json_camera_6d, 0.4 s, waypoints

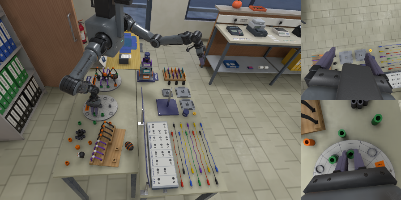R -464 109 1338, -11 90 42, -99 -11 -1, 22. L 430 -333 1324, 42 66 62, -21 74 -64, 94. Base. Camera 1133, 8 -68 -73
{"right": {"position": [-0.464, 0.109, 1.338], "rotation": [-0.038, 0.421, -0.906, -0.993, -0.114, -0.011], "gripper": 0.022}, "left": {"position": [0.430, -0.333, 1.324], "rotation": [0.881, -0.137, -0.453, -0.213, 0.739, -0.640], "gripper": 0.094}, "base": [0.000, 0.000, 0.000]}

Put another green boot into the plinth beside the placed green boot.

{"right": {"position": [-0.464, 0.116, 1.346], "rotation": [-0.038, 0.421, -0.906, -0.993, -0.114, -0.011], "gripper": 0.039}, "left": {"position": [0.430, -0.333, 1.325], "rotation": [0.881, -0.137, -0.453, -0.213, 0.739, -0.640], "gripper": 0.094}, "base": [0.000, 0.000, 0.000]}
